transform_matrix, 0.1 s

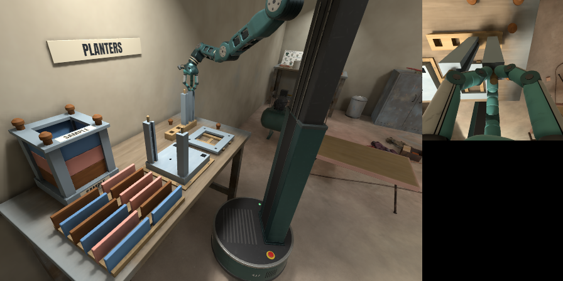R 470 -397 1029, 0 0 -100, -85 -53 0, 5, tips 0 -9 152, 11 6 152, -9 5 152. Base. Camera 301 893 1398, 1 -87 -50, -100 -5 6
matrix: 0.526 -0.851 0.001 0.470 -0.851 -0.526 0.003 -0.397 -0.002 -0.003 -1.000 1.029; gripper: 0.005; thumb: 0.000 -0.009 0.152; index: 0.011 0.006 0.152; middle: -0.009 0.005 0.152
base: 0.000 0.000 0.000

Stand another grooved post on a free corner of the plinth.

matrix: 0.526 -0.851 0.002 0.469 -0.851 -0.526 0.003 -0.397 -0.001 -0.003 -1.000 1.035; gripper: 0.016; thumb: 0.000 0.012 0.138; index: -0.016 -0.009 0.131; middle: 0.015 -0.009 0.132
